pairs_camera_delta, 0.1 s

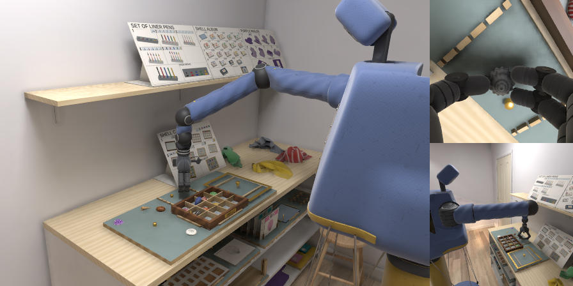R -154 222 1672, -4 95 31, 17 31 -93, 24, tips 0 -25 158, 15 20 159, -15 23 161. Base. Camera 772, 3 -95 -30

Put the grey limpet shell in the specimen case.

position x=+9 y=-12 z=-6 rotation rx=+0.1 ry=-5.1 rz=-1.6 grip=-15 thumb thumb_x=+0 thumb_y=+4 thumb_z=-2 index index_x=+0 index_y=+0 index_z=+0 middle middle_x=+0 middle_y=-5 middle_z=-2 | base forward=+0 left=+0 turn_left=+0.0
